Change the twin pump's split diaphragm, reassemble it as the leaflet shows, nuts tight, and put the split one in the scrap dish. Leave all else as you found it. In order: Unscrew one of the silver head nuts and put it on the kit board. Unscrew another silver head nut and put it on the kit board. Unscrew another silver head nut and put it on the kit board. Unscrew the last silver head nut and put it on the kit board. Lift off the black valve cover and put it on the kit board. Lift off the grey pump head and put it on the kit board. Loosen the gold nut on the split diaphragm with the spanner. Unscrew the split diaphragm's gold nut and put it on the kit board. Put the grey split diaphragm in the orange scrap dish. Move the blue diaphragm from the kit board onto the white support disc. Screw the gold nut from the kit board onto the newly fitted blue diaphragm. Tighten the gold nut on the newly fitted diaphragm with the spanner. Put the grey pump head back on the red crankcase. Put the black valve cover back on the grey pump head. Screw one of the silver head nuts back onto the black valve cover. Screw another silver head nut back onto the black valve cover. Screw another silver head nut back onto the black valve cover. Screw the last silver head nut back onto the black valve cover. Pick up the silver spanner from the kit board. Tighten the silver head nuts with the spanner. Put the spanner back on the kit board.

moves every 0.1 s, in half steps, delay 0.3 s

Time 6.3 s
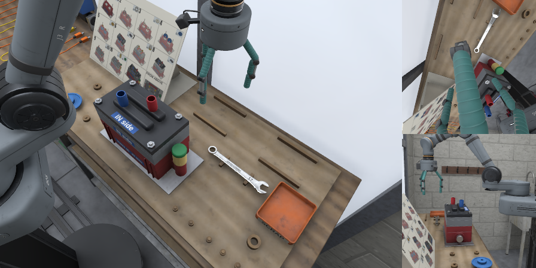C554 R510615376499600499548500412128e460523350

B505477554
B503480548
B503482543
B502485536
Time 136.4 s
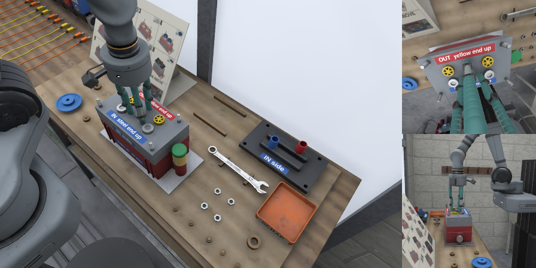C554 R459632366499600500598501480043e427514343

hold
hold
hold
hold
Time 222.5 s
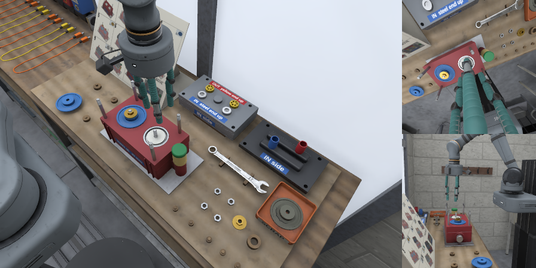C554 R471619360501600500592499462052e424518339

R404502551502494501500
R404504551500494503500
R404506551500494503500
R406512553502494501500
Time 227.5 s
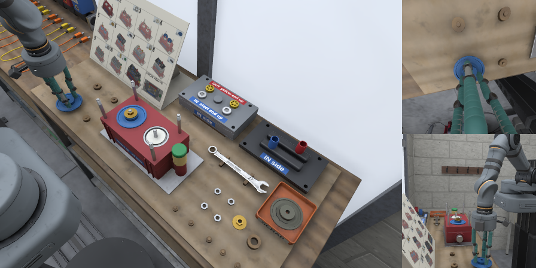C554 R386665407500600500598500481038e384542374

R516426490
R529412483
R544410475
R557418465
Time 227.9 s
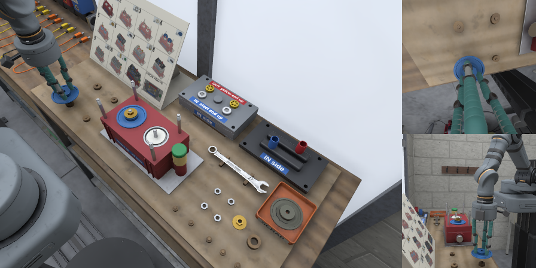C554 R387653406500600500598500482038e384535369

R568426459
R577436456
R581446451
R585454449
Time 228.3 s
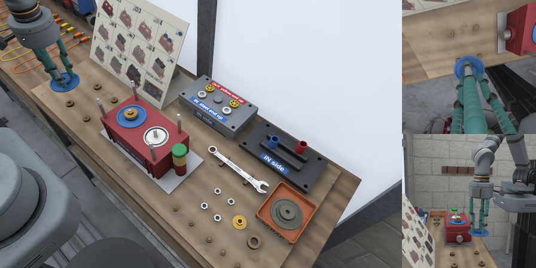C554 R397634400500600501598500482038e389523357

R589462448e524486460
R592468447
R590474446
R594480444
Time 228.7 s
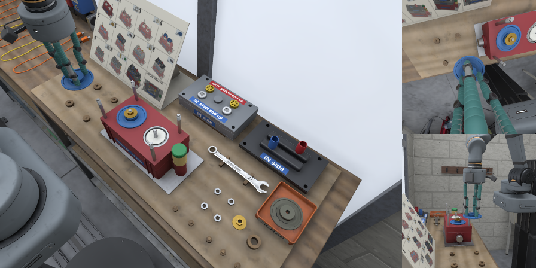C554 R415622390500600501598500482038e395516345

R597486444
R596492443
R593502443
R594510444
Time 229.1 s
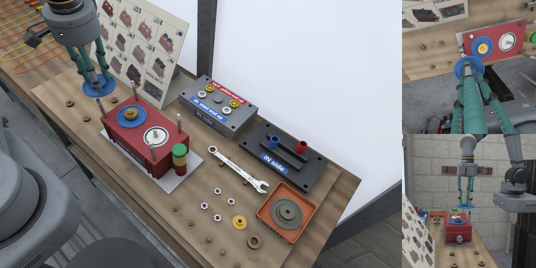C554 R435617378500600501598501482038e401513338

R593522446
R586536451
R568554459
R548562470
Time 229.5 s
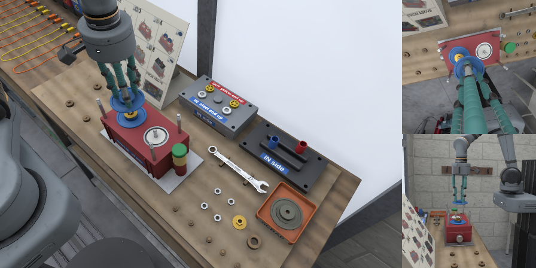C554 R455618365499600501598501482038e411513338

R525556484e539520510
R508538497
R499520502
hold
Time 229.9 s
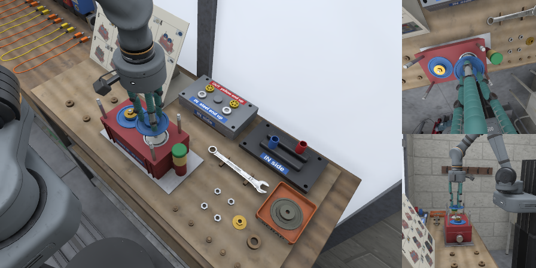C554 R469630357499600500598501481038e427516340

hold
hold
hold
hold
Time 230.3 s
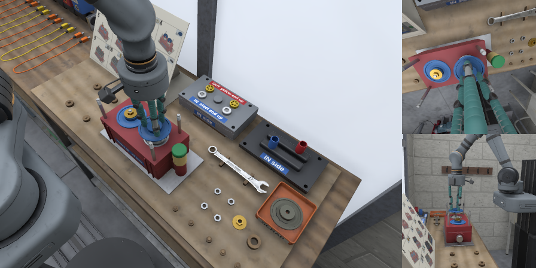C554 R469634357500600500598500482038e430518341

R500500500
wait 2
R499506502
R499512502
R499512502
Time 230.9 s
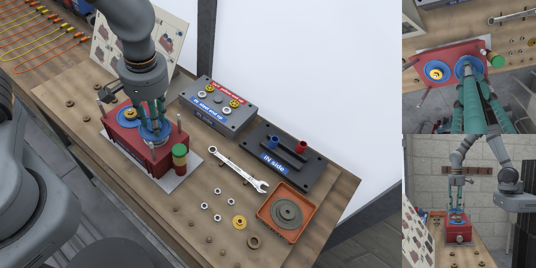C554 R469634357500600500598500482038e430518341

R499510502498500499500
R498510499
R498508499
R500504500
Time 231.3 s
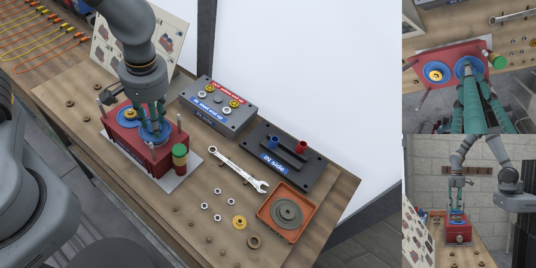C554 R469636357500600500598500481038e431519342

hold
hold
R500510500
R500522500
R500524500
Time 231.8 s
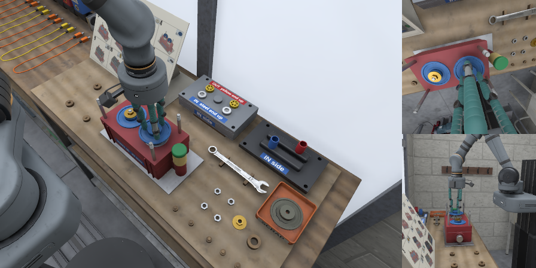C554 R469637357500600500598500482038e431520342

R500520500
R500516500
R500512500
R500506500
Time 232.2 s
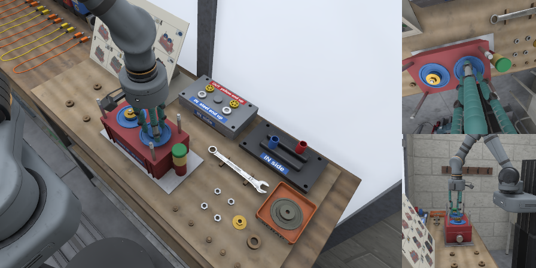C554 R469641357500600500598500482038e434521343

hold
hold
R500500500500500500514
R500498500
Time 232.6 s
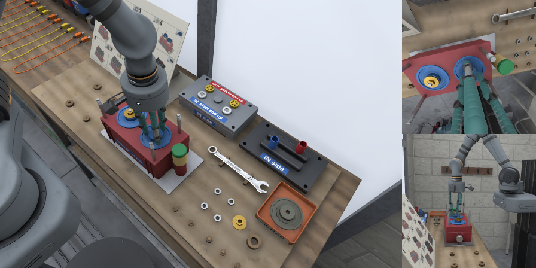C554 R469643357500600500598500482038e435522344

hold
R500498500
hold
hold
hold
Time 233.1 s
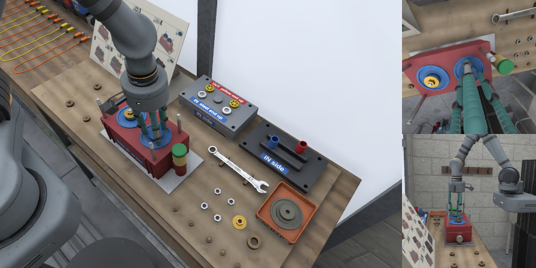C554 R469643357500600500598500482050e435522344

hold
R500480500
R501456498
R505430494
R515414486500502500496
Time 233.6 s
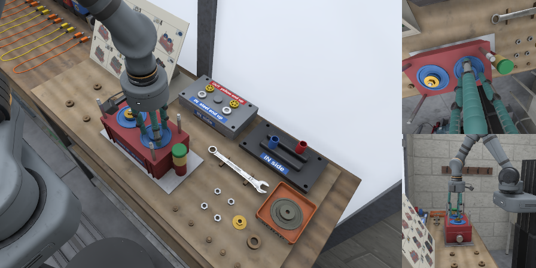C554 R468642357500600500598500482052e435522344

R532418472
R548434457499500502494
R564462442499500502500
R575490433499502502497
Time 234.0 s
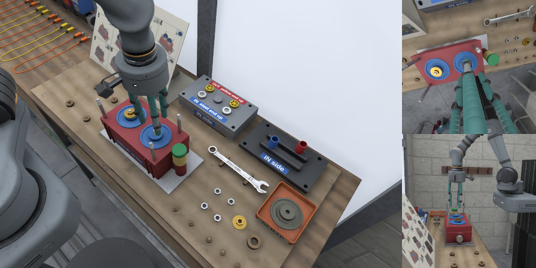C554 R471626355501600500598499481048e427516340

R579512428
R579528431500502500500
R574538434
R572546436498502499495
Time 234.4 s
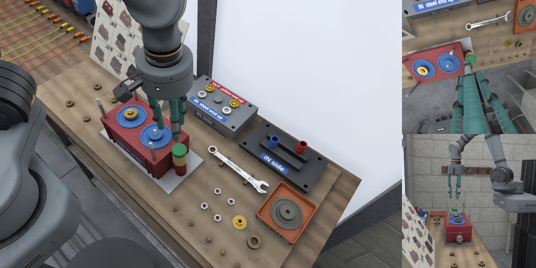C554 R485620342500600500598500480042e433515336

R571552437e578538475
R569556440500500497496
R564558442500500497500
R564562442
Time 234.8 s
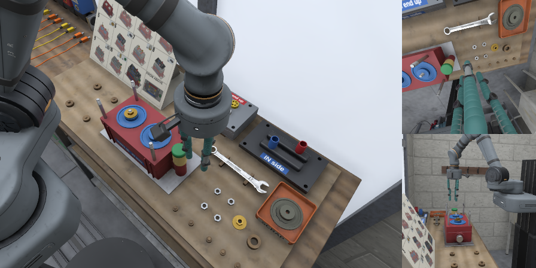C554 R501629328499600500598501479036e451520331

R562568445498502499500
R558572450500502497495
R550570459
R539564468500502497500
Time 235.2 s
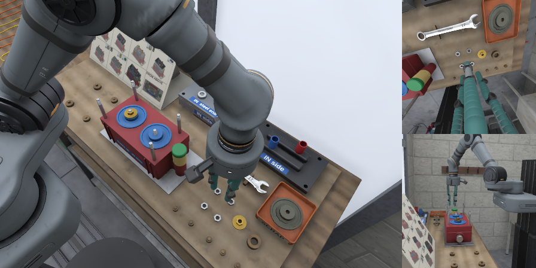C554 R515642315499600500598501479034e469529324

R524552479
R511536494
R503518500
hold
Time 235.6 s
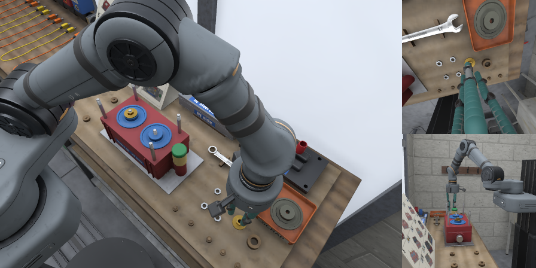C554 R525657306499600500597501477029e483541316

hold
hold
hold
hold
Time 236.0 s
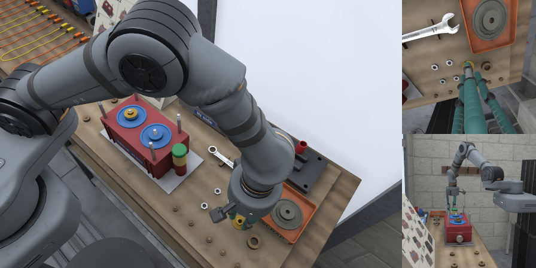C554 R526661305500600500597500477029e486544315

hold
R500510503500502500500
R500522503500506500500
R502526501500506500500
R502526501500506500500
R502522501
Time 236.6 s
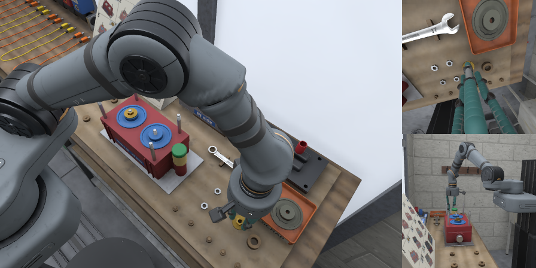C554 R526662306500600500597500476029e486545315

R500518500
R500510500
hold
R500500500
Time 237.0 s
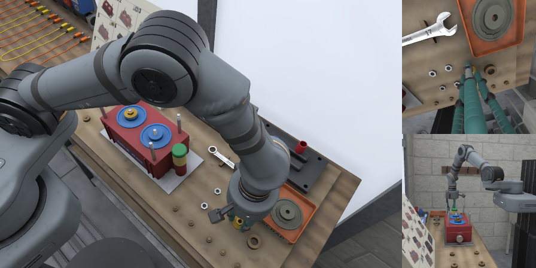C554 R526668306500600500596500472029e488549315

R500500500500500500471
hold
hold
hold
hold
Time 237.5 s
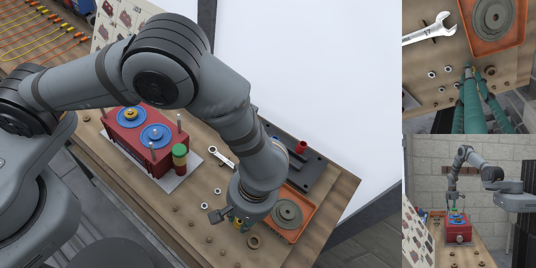C554 R526668306500600500596500472029e488549315

hold
hold
hold
hold
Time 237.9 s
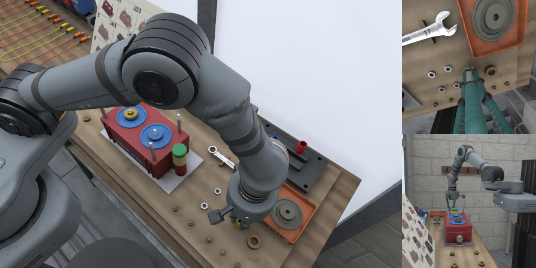C554 R526668306500600500596500472016e488549315

hold
R500480500
R499456502
R493432505500494500500
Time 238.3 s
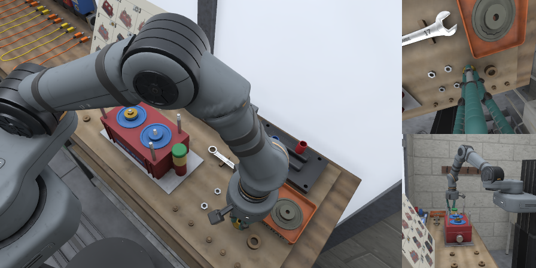C554 R526668306500600500596500472015e488549315

R484418512500484500500
R466418529499474502500
R449428546500464503500e433448534
R437438556500460503500
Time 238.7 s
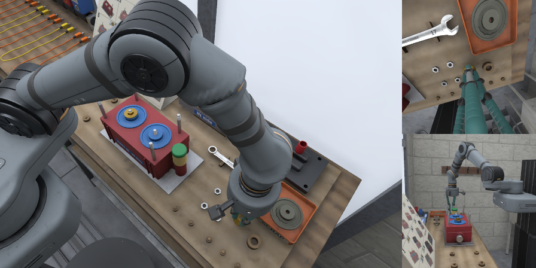C554 R525660306501600500597499474015e485543316

R429446563499462502500
R428454564499464502500
R425460567500464503500
R421466569500464503500
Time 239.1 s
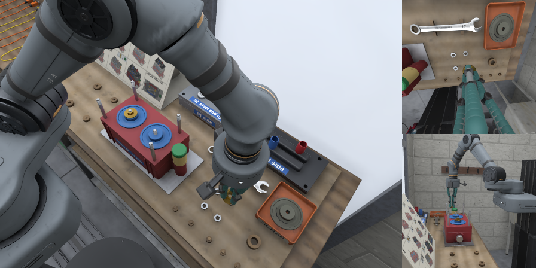C554 R515643316501600500600499499015e470531323

R419470570500464503500
R419472570500462503500
R418478572500462503500
R418486572502460501500
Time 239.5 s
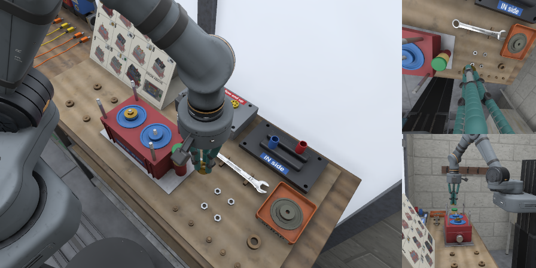C554 R499634330501600500597499526015e453522331

R422492570502458501500
R432502562500458503500
R445514550499460502500
R467524532502474501500
